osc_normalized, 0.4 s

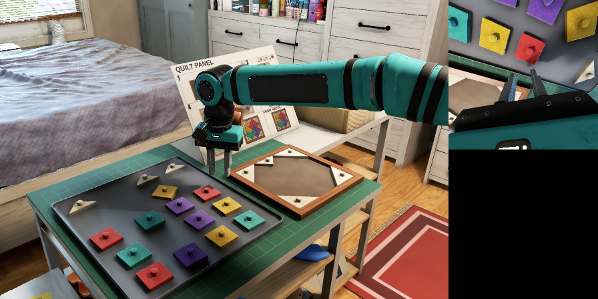R 781 190 919, 0 -1 -100, 81 58 0, 30. Camera 92 699 1411, 71 -54 -45, -61 -79 -1

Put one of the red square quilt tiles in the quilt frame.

[-0.022, 0.195, -0.055, -0.001, 0.001, 0.122, 0.46]
